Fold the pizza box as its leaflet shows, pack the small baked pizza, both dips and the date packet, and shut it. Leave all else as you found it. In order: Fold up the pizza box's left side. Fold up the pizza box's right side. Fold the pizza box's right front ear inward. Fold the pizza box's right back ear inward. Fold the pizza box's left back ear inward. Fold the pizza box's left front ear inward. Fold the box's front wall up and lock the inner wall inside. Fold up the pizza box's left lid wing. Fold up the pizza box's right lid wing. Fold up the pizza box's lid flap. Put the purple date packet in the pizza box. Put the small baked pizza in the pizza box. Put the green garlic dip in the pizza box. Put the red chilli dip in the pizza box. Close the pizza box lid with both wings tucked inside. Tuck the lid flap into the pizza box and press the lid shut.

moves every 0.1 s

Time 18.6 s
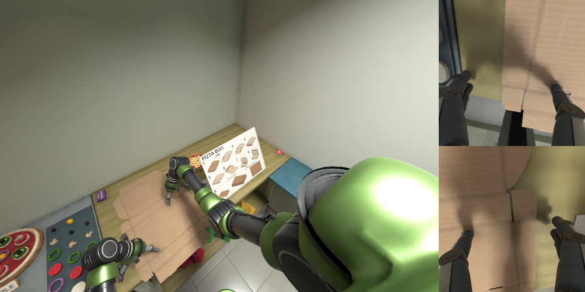C541 R443704375509599508574488566126t500425645i512574647m488574647e504643314 L415704295491599492574512566126t500575645i512426647m488426647e445662211 E467541

R504505497500502500500 L497505500500502500500
R508505495500505499500 L494504501499505500500
R512504493501507499500 L491504503499508501500
R516504491501509499500 L489503504499509501500t500498501
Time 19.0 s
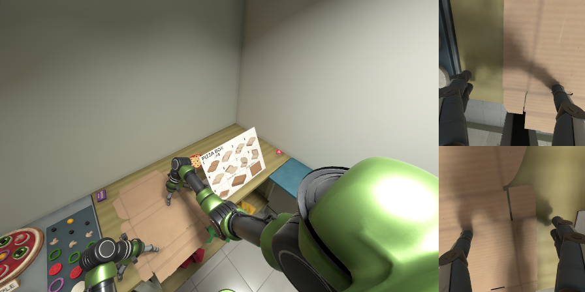C541 R445704374508599507578489562126t500423645i512574647m488574647e506645312 L414705295492599493578510562126t500578644i512426647m488426647e445662213 E467541

R518504490500509498500t500502501 L488502504499509502500t500496502
R517503490500509498500 L489502504499508502500
R513503493500506498500t500505503 L491502503499506502500t500493503
R508503495t500506503 Lt500493503
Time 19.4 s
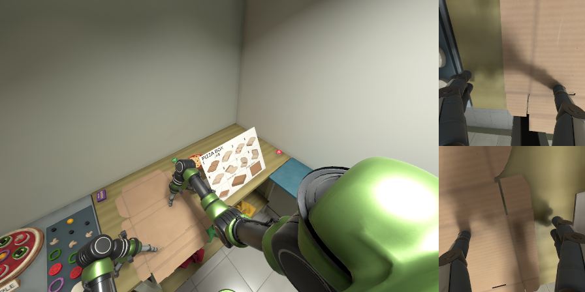C541 R449704372509599506584490554126t500420643i512574647m488574647e510648308 L411705297491599495584510554126t500579644i512426647m488426647e443662216 E467541

Rt500507504 Lt500492504
Rt500509504 Lt500491504
Rt500509504 Lt500490504
R503503498t500510504 Lt500490504
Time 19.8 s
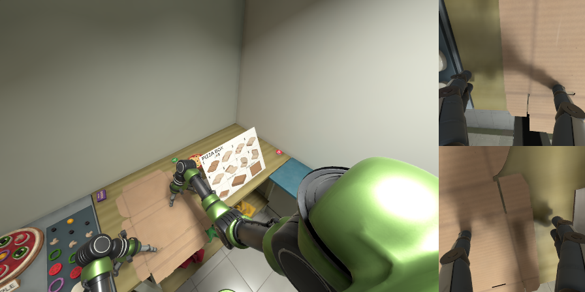C541 R450704371508599506584490553126t500422644i512574647m488574647e511649308 L410705297491600495585510552126t500578644i512426647m488426647e442662217 E467541

R503503498501500498500 Lt500489504
R504504496501501498500t500510503 L497503498498500502500
R505506493501502498500t500510503 L494505497498502502500t500489504
R506506489501504498500 L492505495498503502500
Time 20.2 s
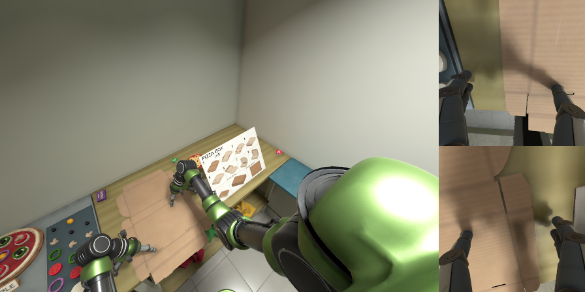C541 R450704371508600506585490552126t500424645i512574647m488574647e511650307 L410705297492600495585510552126t500577644i512426647m488426647e442662217 E467541

R507505486500505497500 L490505494499505502500
R507505485500505497500t500509504 L489504493499505503500t500488505
R506505486500504497500 L490504493498505503500t500488505
R505505490 L493504495t500487505
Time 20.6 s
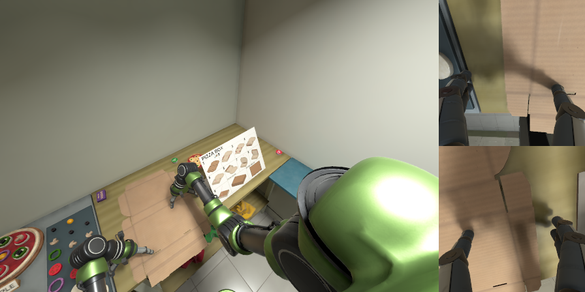C541 R451704367508600505588491546126t500426646i512574647m488574647e514652303 L407705296491600496588509547126t500577645i512426647m488426647e441662217 E467541

R504506493501501497500
Lt500487505
Rt500507502
Lt500486505
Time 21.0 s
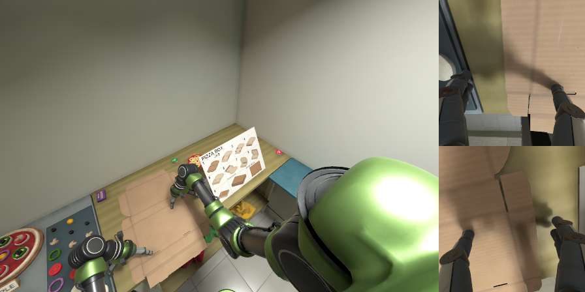C541 R451704366507600505589491545126t500426646i512574647m488574647e514653302 L406705295491600496588509546126t500577645i512426647m488426647e441662218 E467541

hold
R503503497t500506503 L498503497
R503500497 L498499497t500486505
R502491497t500511501i500492500m500492500 L498491497t500487501i500509500m500509500
